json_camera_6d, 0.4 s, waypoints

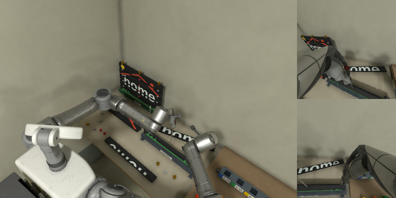R 292 233 1174, -23 42 88, 88 -29 37, 5, tips 17 36 122, 18 66 123, 7 48 73, -11 45 65. L 153 142 1263, 37 69 62, -3 68 -74, 5, tips 17 -36 122, 18 -66 124, 7 -48 73, -11 -45 65. Base. Camera 1270, 4 -73 -68
{"right": {"position": [0.292, 0.233, 1.174], "rotation": [-0.415, -0.858, 0.302, 0.880, -0.293, 0.374], "gripper": 0.005, "thumb": [0.017, 0.036, 0.122], "index": [0.018, 0.066, 0.123], "middle": [0.007, 0.048, 0.073], "ring": [-0.011, 0.045, 0.065]}, "left": {"position": [0.153, 0.142, 1.263], "rotation": [0.929, -0.252, -0.271, -0.031, 0.677, -0.735], "gripper": 0.005, "thumb": [0.017, -0.036, 0.122], "index": [0.018, -0.066, 0.124], "middle": [0.007, -0.048, 0.073], "ring": [-0.011, -0.045, 0.065]}, "base": [0.000, 0.000, 0.000]}

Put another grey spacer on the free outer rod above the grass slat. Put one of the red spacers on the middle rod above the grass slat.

{"right": {"position": [0.286, 0.345, 1.278], "rotation": [-0.415, -0.858, 0.302, 0.880, -0.294, 0.374], "gripper": 0.000, "thumb": [0.016, 0.039, 0.121], "index": [0.019, 0.063, 0.123], "middle": [0.007, 0.048, 0.073], "ring": [-0.011, 0.045, 0.065]}, "left": {"position": [0.148, 0.255, 1.367], "rotation": [0.931, -0.249, -0.268, -0.031, 0.677, -0.736], "gripper": 0.000, "thumb": [0.016, -0.039, 0.121], "index": [0.019, -0.063, 0.122], "middle": [0.007, -0.048, 0.073], "ring": [-0.011, -0.045, 0.065]}, "base": [0.000, 0.000, 0.000]}
